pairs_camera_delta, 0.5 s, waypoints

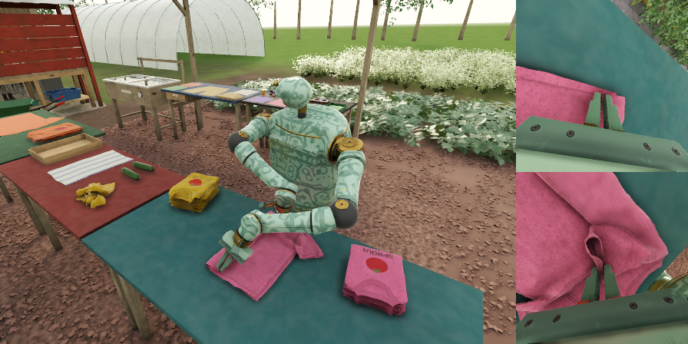R 94 234 1141, -6 76 64, -29 -63 72, 10. L -130 337 965, -56 78 27, -74 -62 27, 7. Base. Camera 786, -2 -88 -48

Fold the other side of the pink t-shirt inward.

R: position x=+3 y=+3 z=-9 rotation rx=-0.7 ry=+0.5 rz=-0.8 grip=+16 | L: position x=+8 y=-2 z=-7 rotation rx=+0.0 ry=-0.2 rz=+0.4 grip=+16 | base forward=+0 left=+0 turn_left=+0.0
